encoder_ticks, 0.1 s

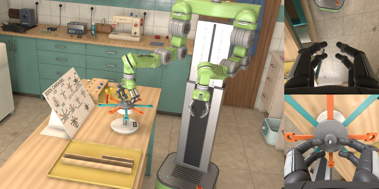R joints 17 -6 85 24 46 -129 134, 522 -330 1029, 0 0 -100, -25 -97 0, 35, tips 19 -25 130, 18 25 131, -18 25 131, -18 -25 131. L joints -15 -17 93 32 53 -138 -17, 491 87 1052, -1 0 -100, -10 100 0, 22, tips 18 19 147, 18 -19 147, -18 -19 146, -18 19 146. Torso joints 827. Base. Camera 1916 343 1809, -83 -35 -43, -41 91 7
2239,1977,3019,2318,2575,582,3575,35,19,-25,130,18,25,131,-18,25,131,-18,-25,131,1876,1853,3104,2412,2646,478,1857,22,18,19,147,18,-19,147,-18,-19,146,-18,19,146,827,0,0,2048

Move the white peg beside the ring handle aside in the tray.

2240,1978,3034,2310,2584,568,3583,35,19,-25,130,18,25,131,-18,25,130,-18,-24,131,1876,1853,3104,2412,2646,478,1857,22,18,19,147,18,-19,147,-18,-19,146,-18,19,146,827,0,0,2048
